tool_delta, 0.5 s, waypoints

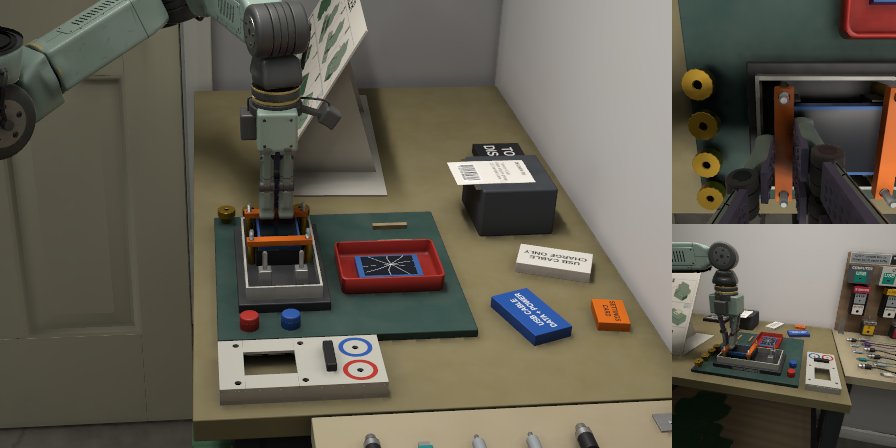R -65 691 1366, 0 100 0, 11 0 -99, 12. Camera 767, 1 47 88, 100 -2 0

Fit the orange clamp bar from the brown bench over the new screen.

R500500502500500500515
